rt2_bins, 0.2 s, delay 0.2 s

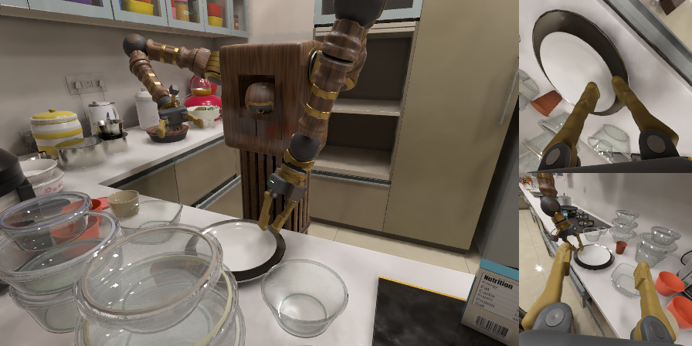R 367 -111 243, 50 85 -15, 85 -52 -13, 100. L 406 221 47, 38 -22 -90, -78 45 -44, 22. Camera 900 533 421, -76 -53 -38, -56 83 -2

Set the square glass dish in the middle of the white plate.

0 128 128 128 128 128 128 0 145 94 133 129 130 105 167
